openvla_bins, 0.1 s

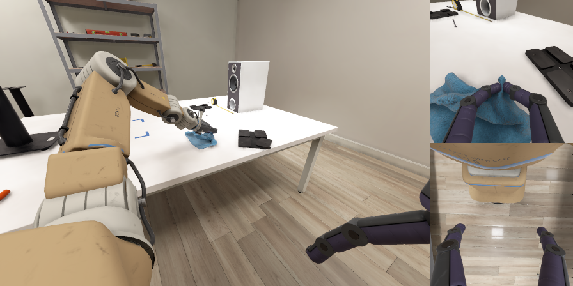R 142 142 105, -14 91 39, -46 -41 79, 126, tips 0 -74 146, 0 74 147. L -18 -57 802, 42 16 89, 89 10 -44, 0, tips 0 10 145, 0 -7 145. Camera 361, 0 -89 -46

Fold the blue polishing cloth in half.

128 128 128 128 128 128 255 128 128 128 128 128 128 128 127 124 125 120 117 0 128 128 129 128 128 129
